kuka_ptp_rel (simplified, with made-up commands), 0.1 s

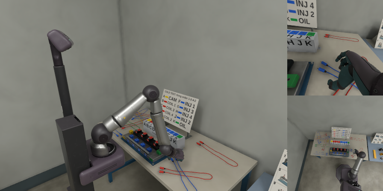R joints 17 58 -13 112 -49 -45 63, 525 -112 73, 18 43 -89, 93 -36 1, 46, tips 14 5 122, 15 88 122, 6 44 74, -10 40 66, -21 39 60. Torso joints 804. Base. Camera -254 -831 903, 56 76 -32, 80 -60 -4

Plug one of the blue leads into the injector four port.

PTP_REL {A1 -0.08, A2 0.46, A3 0.08, A4 -0.29, A5 0.34, A6 -0.06, A7 -0.20}
GRIP(46.1)
